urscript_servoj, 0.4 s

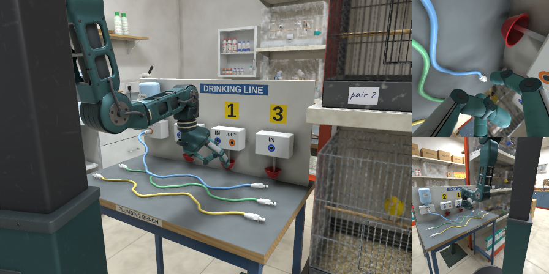R joints 24 3 97 -2 -98 43, 411 -230 935, 26 -63 -73, 27 -68 68, 37, tips 0 30 107, 22 13 152, -22 13 152. Torso joints 845. Base. Camera -443 -371 1236, 95 21 -24, 21 -98 -2
servoj([0.4269, 0.0590, 1.6859, -0.0347, -1.7053, 0.7521])
rq_move(190)
set_thumb([0.000, 0.030, 0.107])
set_index([0.022, 0.013, 0.152])
set_middle([-0.022, 0.013, 0.152])
set_torso([0.845])
set_base([0.000, 0.000, 0.0000])

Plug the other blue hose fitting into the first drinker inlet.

servoj([0.6140, 0.2054, 1.3941, -0.0404, -1.5578, 0.7831])
